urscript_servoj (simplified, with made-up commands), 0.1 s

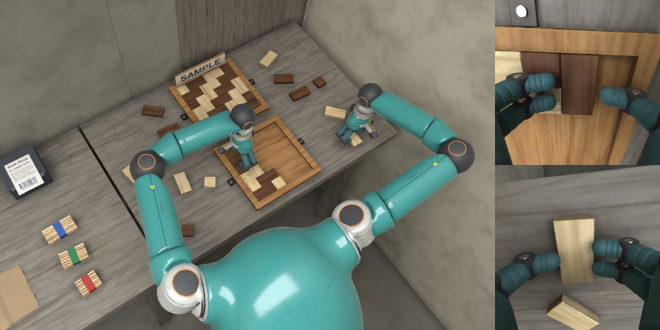R joints 105 111 -83 111 103 -78 -77, 431 -457 14, 0 0 -100, -17 99 0, 29, tips 0 -25 129, 12 21 130, -12 21 130. L joints 124 29 -77 86 -84 90 95, 481 -74 23, -1 0 -100, 98 21 -1, 40, tips 0 30 130, 12 -28 131, -12 -28 131. Torso joints 343. Base. Camera -216 254 1423, 42 -22 -88, -37 -93 5
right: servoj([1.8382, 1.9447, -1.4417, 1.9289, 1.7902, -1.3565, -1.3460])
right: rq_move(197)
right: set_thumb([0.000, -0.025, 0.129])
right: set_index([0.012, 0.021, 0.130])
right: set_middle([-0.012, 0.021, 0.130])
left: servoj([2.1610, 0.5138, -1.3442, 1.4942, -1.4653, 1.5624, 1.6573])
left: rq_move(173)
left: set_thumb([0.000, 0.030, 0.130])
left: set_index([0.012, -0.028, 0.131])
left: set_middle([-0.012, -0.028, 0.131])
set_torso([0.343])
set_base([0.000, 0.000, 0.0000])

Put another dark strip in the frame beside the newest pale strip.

right: servoj([1.8650, 1.9515, -1.4017, 1.9415, 1.8087, -1.4147, -1.3260])
right: rq_move(226)
right: set_thumb([0.000, -0.020, 0.128])
right: set_index([0.012, 0.019, 0.130])
right: set_middle([-0.012, 0.018, 0.129])
left: servoj([2.1682, 0.5404, -1.3341, 1.4834, -1.4532, 1.5788, 1.6122])
left: rq_move(166)
left: set_thumb([0.000, 0.031, 0.130])
left: set_index([0.012, -0.030, 0.131])
left: set_middle([-0.012, -0.030, 0.131])
